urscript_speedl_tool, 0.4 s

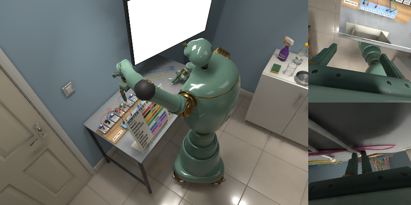R 41 1472 1450, -76 57 -32, 39 0 -92, 10. L -236 988 907, 0 100 0, 58 0 81, 110. Base. Camera 1487, -7 77 64, 100 10 0

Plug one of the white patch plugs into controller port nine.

speedl(in_tool([-0.023, -0.001, -0.019, 0.00, 0.00, 0.00]), a=5) # right
rq_move(254) # right
speedl(in_tool([0.000, 0.000, 0.000, 0.00, 0.00, 0.00]), a=5) # left
rq_move(0) # left
set_base([0.000, 0.000, 0.000])
